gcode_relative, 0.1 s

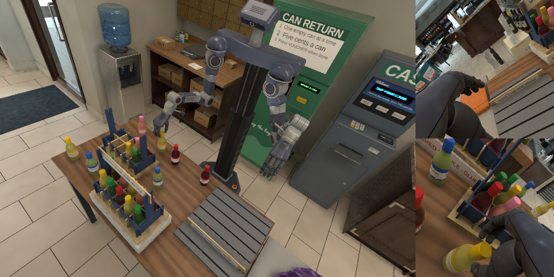R 472 -239 133, 0 0 -100, 100 1 0, 40, tips 15 19 125, 24 74 126, 6 74 125, -10 40 66, -22 40 59. L 424 410 347, 24 1 -97, -97 -4 -24, 96, tips 15 12 123, 21 -106 124, 4 -106 125, -13 -107 122, -28 -104 102. Base. Camera 1110 487 1013, -63 -38 -67, -63 76 15

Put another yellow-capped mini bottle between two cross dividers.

T1 G91 G1 X0.0 Y0.0 Z0.0 A0.0 B0.0 C0.0 S40.1
